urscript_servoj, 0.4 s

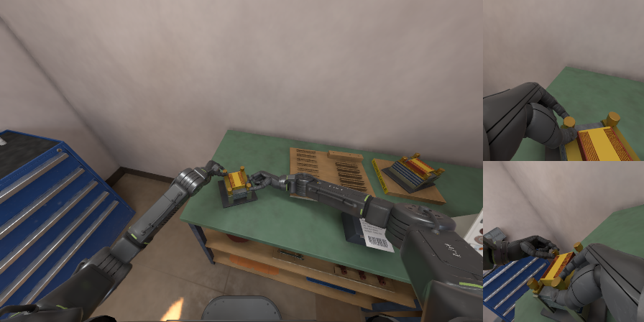R joints 53 41 -84 80 -12 33 147, 507 -34 941, -38 89 -26, 92 39 -1, 8, tips 12 25 104, 13 54 105, 6 37 62, -8 34 55, -18 33 50. L joints 23 26 -36 105 15 -54 84, 576 74 944, 28 -65 -71, -92 -39 0, 7, tips 13 -24 104, 13 -52 106, 5 -36 62, -8 -34 55, -18 -32 50. Torso joints 792. Base. Head 0 46. Camera 135 0 1464, 69 0 -72, 0 -100 0
servoj([0.9180, 0.7134, -1.4666, 1.3890, -0.2078, 0.5750, 2.5680]) # right
rq_move(229) # right
set_thumb([0.012, 0.025, 0.104]) # right
set_index([0.013, 0.054, 0.105]) # right
set_middle([0.006, 0.037, 0.062]) # right
set_ring([-0.008, 0.034, 0.055]) # right
set_little([-0.018, 0.033, 0.050]) # right
servoj([0.4059, 0.4616, -0.6339, 1.8272, 0.2559, -0.9503, 1.4592]) # left
rq_move(233) # left
set_thumb([0.013, -0.024, 0.104]) # left
set_index([0.013, -0.052, 0.106]) # left
set_middle([0.005, -0.036, 0.062]) # left
set_ring([-0.008, -0.034, 0.055]) # left
set_little([-0.018, -0.032, 0.050]) # left
set_torso([0.792])
set_base([0.000, 0.000, 0.0000])
set_head([0.0000, 0.7999])

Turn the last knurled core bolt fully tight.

servoj([0.9179, 0.7141, -1.4667, 1.3904, -0.2078, 0.5743, 2.5679]) # right
rq_move(255) # right
set_thumb([0.014, 0.046, 0.096]) # right
set_index([0.017, 0.033, 0.096]) # right
set_middle([0.006, 0.037, 0.059]) # right
set_ring([-0.008, 0.034, 0.052]) # right
set_little([-0.017, 0.033, 0.048]) # right
servoj([0.4053, 0.4616, -0.6342, 1.8283, 0.2555, -0.9506, 1.4595]) # left
rq_move(255) # left
set_thumb([0.017, -0.055, 0.091]) # left
set_index([0.020, -0.020, 0.089]) # left
set_middle([0.005, -0.036, 0.059]) # left
set_ring([-0.008, -0.034, 0.052]) # left
set_little([-0.017, -0.033, 0.047]) # left
set_base([0.000, 0.000, -0.0005])
set_head([0.0020, 0.7993])
